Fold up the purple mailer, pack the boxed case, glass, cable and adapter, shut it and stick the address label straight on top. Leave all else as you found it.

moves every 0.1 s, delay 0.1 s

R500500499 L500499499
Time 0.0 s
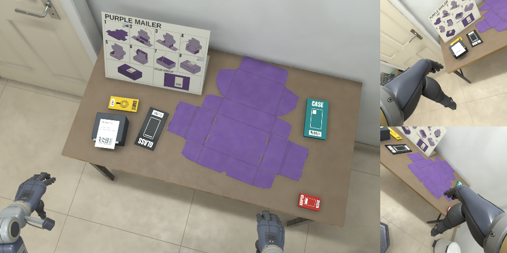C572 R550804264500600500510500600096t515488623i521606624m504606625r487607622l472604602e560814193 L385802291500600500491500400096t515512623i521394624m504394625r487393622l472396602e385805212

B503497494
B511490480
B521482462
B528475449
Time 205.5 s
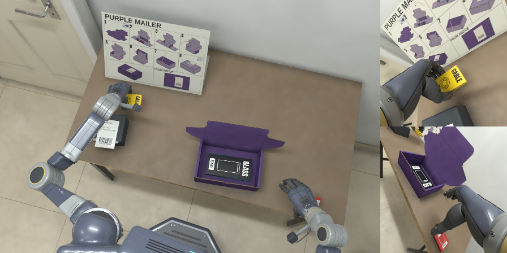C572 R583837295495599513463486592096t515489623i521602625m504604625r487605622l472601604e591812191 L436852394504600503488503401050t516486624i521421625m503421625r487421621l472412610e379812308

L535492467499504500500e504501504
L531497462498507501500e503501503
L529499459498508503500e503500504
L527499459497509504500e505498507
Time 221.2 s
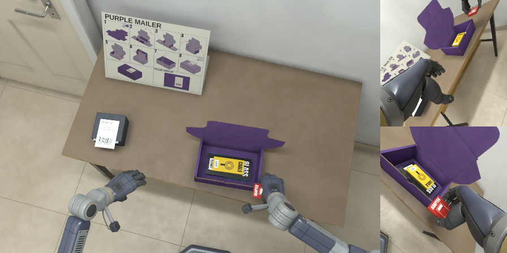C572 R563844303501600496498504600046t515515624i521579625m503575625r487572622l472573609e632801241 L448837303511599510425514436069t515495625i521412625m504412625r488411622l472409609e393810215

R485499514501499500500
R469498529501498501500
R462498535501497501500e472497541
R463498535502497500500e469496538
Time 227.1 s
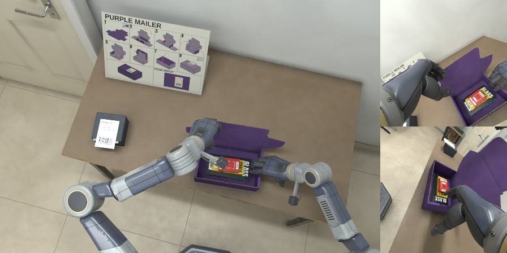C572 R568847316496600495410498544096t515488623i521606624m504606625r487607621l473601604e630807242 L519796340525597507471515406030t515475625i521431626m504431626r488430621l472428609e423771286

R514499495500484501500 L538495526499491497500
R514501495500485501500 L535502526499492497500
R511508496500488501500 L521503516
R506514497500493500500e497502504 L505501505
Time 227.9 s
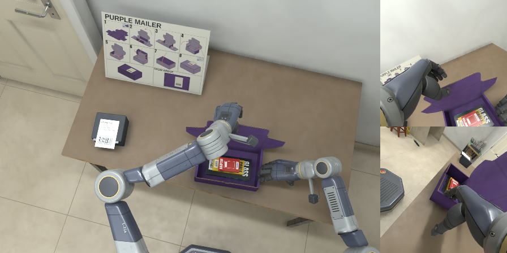C572 R576853314495600494401496517096t515488623i521606624m504607624r487607621l473601604e628809244 L535794352528596509483514402030t515475625i521431626m504431625r488430621l472428609e444769295

R500504499m501500501
hold
L499501499t500495500i500505500m500504500r500504500l500504500
L499507499t500494500i500506500r500505500l500505500e499501500
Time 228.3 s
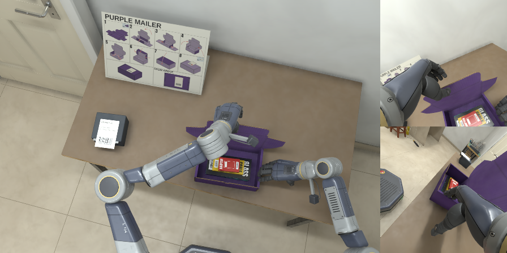C572 R576853314494600495402495517096t515488623i521606624m504607624r487607621l473601604e628810243 L536795352528596509483514402030t515475625i521431626m504431625r488430621l472428609e444770295

Rm500499502 L499514499500499500500t500494500i500506500m500504500l500505500
L499517500t500495500i500506500m500505501r500505500l500505500
Rm500498502 L499516499t500495500i500506500m500504501r500505500l500505500
L499510499t500495500i500506500m500505500r500505500l500505500
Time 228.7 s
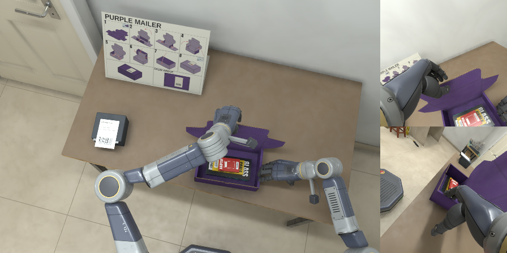C572 R576853314494600495402495517096t515488623i521606624m504607625r487607621l473601604e628810243 L536801352528596509484514402016t515468625i521439626m504437626r488437621l472435609e444771295

Lt500495500i500507500m500506500r500505500l501505500
Lt500495500i500507500m500506500r500505500l501505500
Lt500495500i500506500m500506500r500505500l500505500
Rm500499500 Lt500494499i500504499m500506499r500505500l500505500
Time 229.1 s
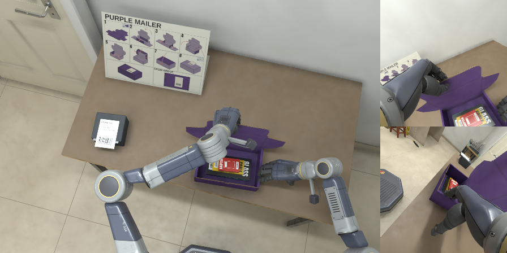C572 R576853314494600495402494517096t515488623i521606624m504606626r487607621l473601604e628810243 L535803352528596509484514402003t515463625i521446626m504444626r488443622l473441609e443773295

Lt501493498i500506498m500502499r500509500l500508500
Lt502480491i499512494m500504497
L499500499501500500500t504467483i498517492m501506496
L498500494507500499500t505464481i498518491m501507496r501506497l501502499
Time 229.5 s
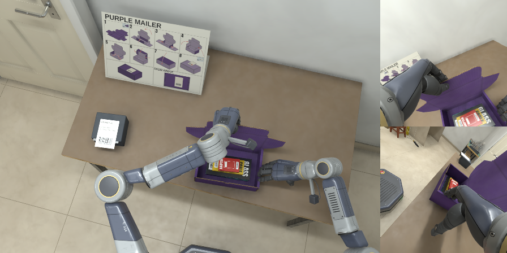C572 R576853314494600495402495517096t515488623i521606624m504607625r487607621l473601604e628810243 L535803352528596509484514402000t515462625i521449626m504448624r487449623l472448610e443773295

L497501488514500497500i497519491r501507497l501503499e484500495
L496502484517500496500t504466482
L496502484516499497500r502507497
L497503486516499497500
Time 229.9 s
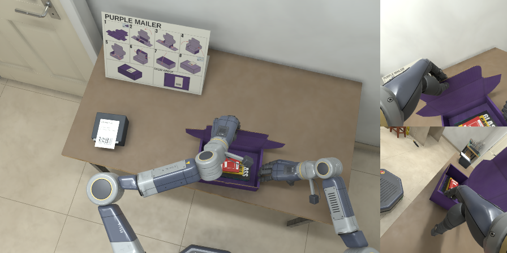C572 R576853314494600495402495517096t515488623i521606624m504607625r487607621l473601604e628810243 L535803347531591528484535408000t516460624i522448626m505448624r487450623l472448610e437773293

L497504486516499497500
Rm500498502 L496506484516499497500e493513499
L496508483516499496500i497520490l502504498e495518500
L496511483516499496500e497523500
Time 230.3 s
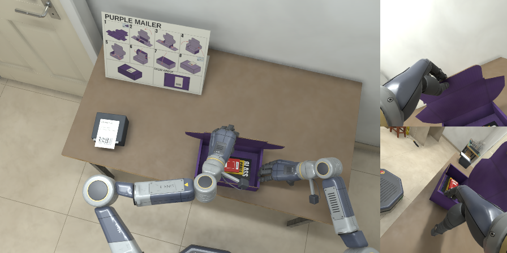C572 R576853314494600495402495517096t515488623i521606624m504607625r487607621l473601604e628810243 L534804341534579550486557419000t516460624i522448626m505448624r488450623l472448610e433778292

L496513483517499497500e499524501
L497515486516499497500
L498517491515499496500t503468483i498521490r501507496
Rm501498500 L498520492515499497500
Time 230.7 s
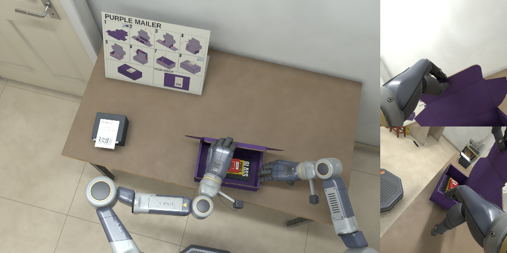C572 R576852314494600495402495517096t515488623i521606624m503607626r487607621l473601604e628811243 L532806334538562569489577437000t516459624i521447626m505448624r488449623l472447610e432787292

L498523494515498497500e507527500
Rm502498500 L499526496515498497500e509526500
L499527497514499497500e509525499
L499519498509500498500e506517499
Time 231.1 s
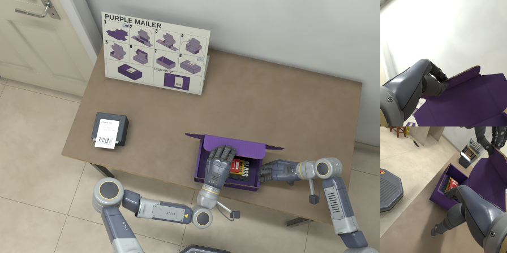C572 R576853314494600495402495517096t515488623i521606624m504606625r487607621l473601604e628810244 L532813331540541582492591458000t515460624i521448626m505448624r487448623l472449609e434797292

Li498519491m500506497r502509495l502502499e504506500
L500505501499499499500
hold
L500504502m500506498r501508496l501500500
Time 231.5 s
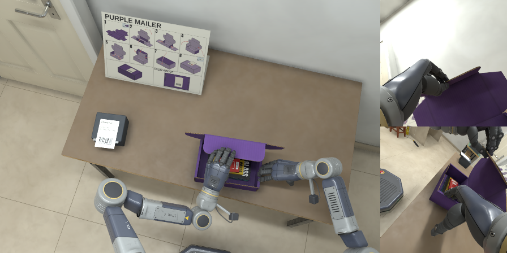C572 R576853314494600495402495517096t515488623i521606624m504606625r487607621l473601604e628810243 L532815330541535584494593464000t515461624i522449626m505448624r488448622l473449609e435801292

L500504502t503474488i497514494m500504498r500506497
L500507501497499501500t501491497i499505498m500502499r500502499l500501500
Rm500498502 L499512499496499501500t500501500i501500500m500499500r501500500l500500499
L498516499t501502500i503498500m500498500r500498500l500498500
L499518499498500500500t500502500i501496500m500497500r500497500l500498500
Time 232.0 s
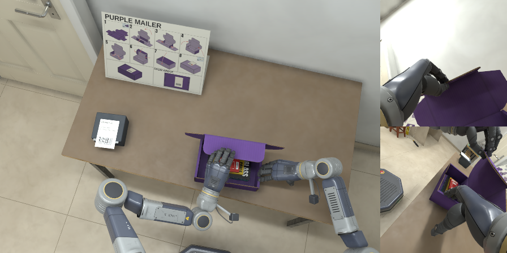C572 R576853314494600495402495517096t515488623i521606624m504607625r487607621l473601604e628810243 L532817330540537583493592462000t515463625i521448626m505447624r488447622l473449609e435802291

L500520500t500502499i501496499m500497499r500497500l500495500
L500522501t501510499i500487499m500490499r500491499l499484500e504509499
L500522502t501519498i499479499m500480499r500481498l499481501e505507500
L500521504t501518499i499482500m499479499r501484497l500481501e504507499
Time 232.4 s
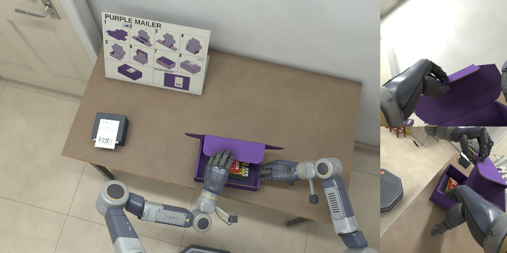C572 R576852314494600495402495517096t515488623i521606624m504606626r487607621l473601604e628810243 L532824329541538583494592461013t514469624i523442625m505439624r487437624l473443609e436806291

L500520505t500508500m499483499r501489497l500488500e504507499
Rm501498500 L500518507t500500501m499492500r501496497
L500513506m499497501r501501498
L499504503i499501500m499501501r500501499
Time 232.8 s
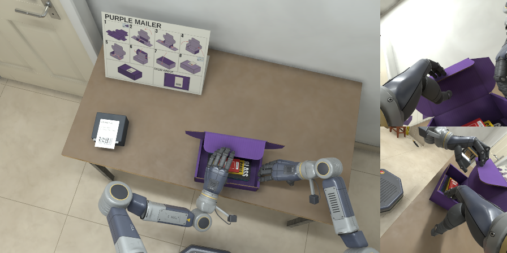C572 R576853314494600495402495517096t515488623i521606624m504606626r487607621l473601604e628810243 L532831330541538583494592461049t515483624i522424625m504415623r488415620l472423609e438809290

L498487497i499502500m500505501r499503500
Rm500498501 L497470493m500507501r499504501e494486502
L498463498m500507501r499507502e494482503
L500462503498499501500i499502500m500507500r500506502e495479504
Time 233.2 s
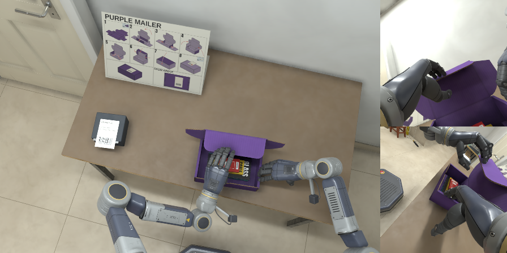C572 R576853314494600495402495517096t515488623i521606624m504607625r487607621l473601604e628810243 L532826329541539583493592460046t515482624i521424625m504418625r488418619l472423609e436806291

L498466494496500501500e494481502
L493470483495500501500i500501500e491483500
L483472483495500501500i501499500
L477475488496500500500i501499500
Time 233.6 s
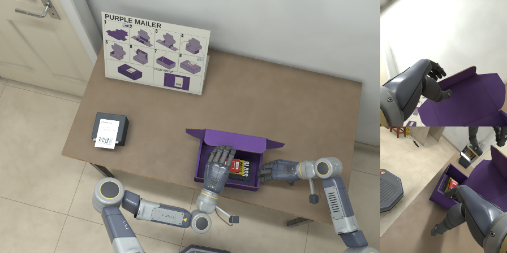C572 R576853314494600495402495517096t515488623i521606624m504607625r487607621l473601604e628810243 L531811326540544581492589455042t515482624i520426625m504425625r488424621l472423609e433798291

Rm500498502 L484485494
L494495498
hold
L501500500
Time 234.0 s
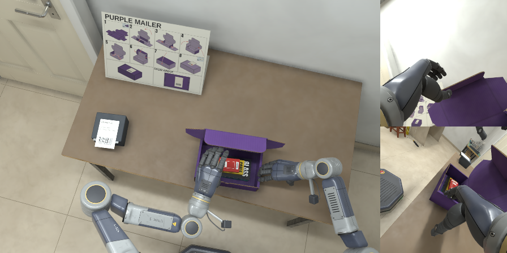C572 R576852314494600495402495517096t515488623i521606624m504606626r487607621l473601604e628810243 L524804323540547579492587452042t515482624i521425625m504425625r488424621l472423609e426794288

hold
Le498515496
Le495531491
Rm500498500 Le495539487
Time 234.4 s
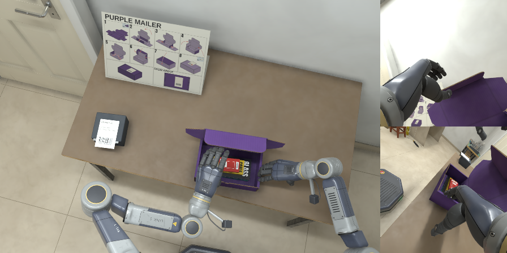C572 R576853314494600495402495517096t515488623i521606624m504607626r487607621l473601604e628810243 L525804323540547579492587452042t515482624i521425625m504425625r488424621l472423609e426796288

L499500499500500500500e497540485
Le500538484
L500500499500500500500e502538482
Le504538481
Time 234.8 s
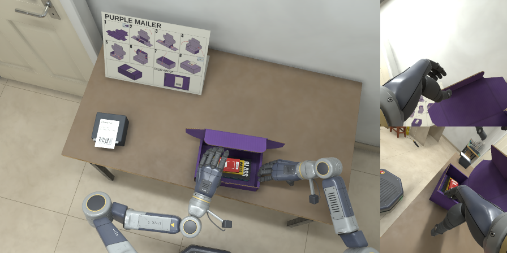C572 R576853314494600495402495517096t515488623i521606624m504606625r487607621l473601604e628810243 L524804323539547579492587452042t515482624i521425625m504425625r488424621l472423609e424813281

Le506536480
Le508534478
Le510533477
Le513532477
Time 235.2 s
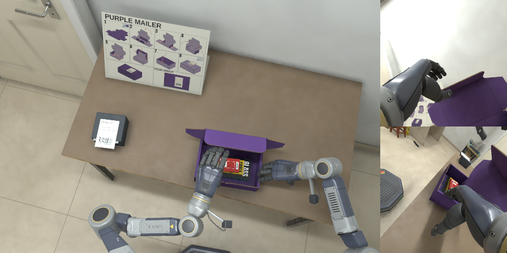C572 R576853314494600495402495517096t515488623i521606624m504606625r487607621l473601604e628810243 L524804323539547579492587452042t515482624i521425625m504425625r488424621l472423609e427830273

R505499499 L499497500498500502500t500507500i500493500m500493500r500493500l500493500e513521487
R516485500 L499492501494499507500t500515500i500485500m500485500r500485500l501488500
R528474502m500498501 L499489501490498511500t500523500i500478500m500478500r500480501l501483497
R539475503m500501500e506481500 L498487500488499513500t500523499i500476499m500476500r500478500l501483494
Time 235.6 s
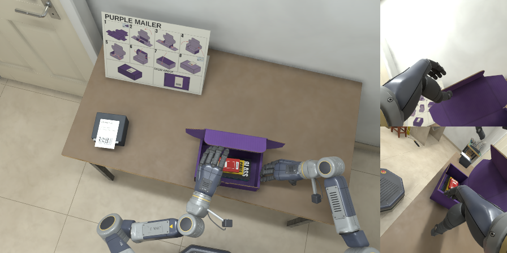C572 R579850314495600494401496517096t515488623i521606624m504605626r487607621l473601604e629809243 L524803324536553577488584448055t515488625i521418625m504418625r488418622l472415610e433837269

R542482504502500500500e505485499 L495488501488500514500t500517498l500489495
R535488509507500500500e503492498 L492489503489501514500r500491499
R524492515512501501500e502498497 L489491505489502514500r500496500l499493497
R514495519515502501500 L485493507489504514500l499495497
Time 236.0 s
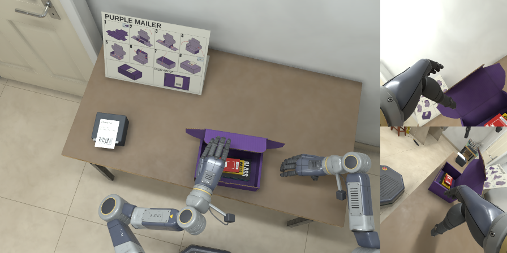C572 R596842318495600499402495517096t515488623i521606624m504606626r487607621l473601604e631803242 L522798324523572566472569434096t515511623i521395624m503395625r488396622l473401605e436822284

R509498521517502501500 L481496509490507514500r500499500
R507499521518502501500 L477499512491509513500
R507499522518502501500 L474502514492510512500l500500501
R507499523519502501500 L471505514494512511500l500499500
